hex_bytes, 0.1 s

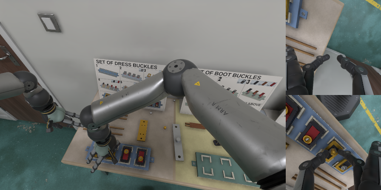R -155 672 222, -1 100 0, -77 -1 -64, 21, tips 0 -20 145, 23 98 133, 0 19 147, -23 96 134. L -405 634 343, 0 100 1, -98 0 -19, 18, tips 0 19 145, 23 -101 131, 0 -17 147, -23 -100 131. Base. Head -3 49. Camera 717, 0 75 66, 100 0 0

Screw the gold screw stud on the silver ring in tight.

8057FC7FD7F280C563D3C8008008008008187EC8007FE7F48008177EC800800800800800800D9B800800800800800800800800800800800800800800800800800
